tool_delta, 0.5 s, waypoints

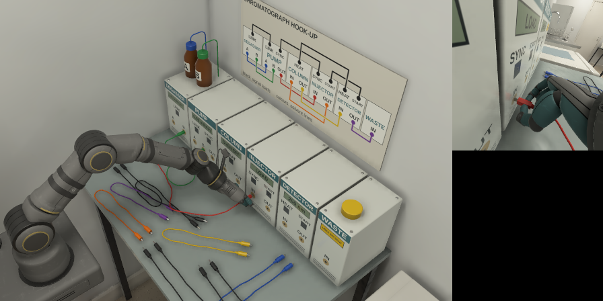R 52 1112 959, 46 83 31, 56 0 -83, 2, tips 15 28 90, 15 47 91, 5 38 52. Base. Camera 1163, -1 68 73, 100 1 0

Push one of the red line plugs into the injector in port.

R503499501502499497498t503520488i504482487m500500500 B500500500
